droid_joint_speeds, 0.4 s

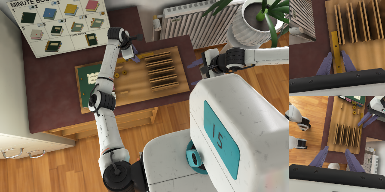R joints 136 44 -137 130 -78 41 161, 392 -126 987, 21 30 -93, 98 0 21, 65. L joints 62 9 -48 44 -119 85 -67, 609 85 823, 0 -31 -95, -100 0 0, 37. Torso joints 381. Base. Camera 97 161 1913, 26 -6 -96, -22 -98 0

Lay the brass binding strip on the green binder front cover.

[0.00, 0.00, 0.00, 0.00, 0.00, 0.00, 0.00, 0.49, 0.01, 0.01, 0.00, 0.03, 0.01, 0.02, 0.02, 1.00, 0.000, 0.000, 0.000, 0.000]
